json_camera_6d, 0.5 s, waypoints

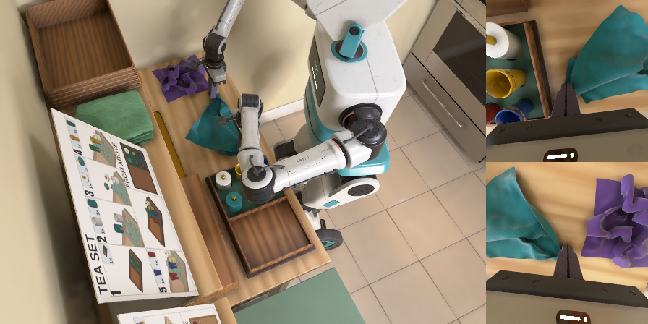R -123 -269 1539, -11 52 85, -41 -80 44, 2. L -6 -45 1409, -10 52 85, -41 -80 44, 2. Base. Camera 1230, 3 -49 -87
{"right": {"position": [-0.123, -0.269, 1.539], "rotation": [-0.908, 0.296, -0.297, -0.405, -0.801, 0.441], "gripper": 0.002}, "left": {"position": [-0.006, -0.045, 1.409], "rotation": [-0.909, 0.302, -0.287, -0.406, -0.800, 0.442], "gripper": 0.002}, "base": [0.000, 0.000, 0.000]}

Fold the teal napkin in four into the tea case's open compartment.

{"right": {"position": [-0.123, -0.269, 1.539], "rotation": [-0.908, 0.296, -0.297, -0.405, -0.801, 0.441], "gripper": 0.014}, "left": {"position": [-0.006, -0.045, 1.409], "rotation": [-0.909, 0.303, -0.288, -0.406, -0.800, 0.442], "gripper": 0.002}, "base": [0.000, 0.000, 0.000]}
